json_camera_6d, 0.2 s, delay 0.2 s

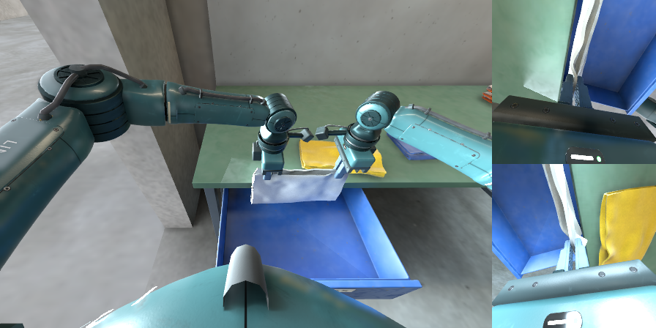R 262 24 546, 0 62 78, 0 -78 62, 7. L 60 28 545, -1 61 79, 0 79 -61, 7. Base. Head 0 45. Camera 1290, 0 -71 -71
{"right": {"position": [0.262, 0.024, 0.546], "rotation": [-1.000, 0.004, 0.001, -0.002, -0.782, 0.623], "gripper": 0.007}, "left": {"position": [0.060, 0.028, 0.545], "rotation": [1.000, 0.007, 0.009, 0.000, 0.789, -0.614], "gripper": 0.007}, "base": [0.000, 0.000, 0.000], "head": [-0.001, 0.787]}

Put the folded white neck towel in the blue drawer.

{"right": {"position": [0.264, 0.049, 0.570], "rotation": [-1.000, 0.004, 0.002, -0.002, -0.787, 0.616], "gripper": 0.005}, "left": {"position": [0.060, 0.053, 0.569], "rotation": [1.000, 0.006, 0.008, 0.000, 0.794, -0.608], "gripper": 0.005}, "base": [0.000, 0.000, 0.000], "head": [-0.001, 0.786]}
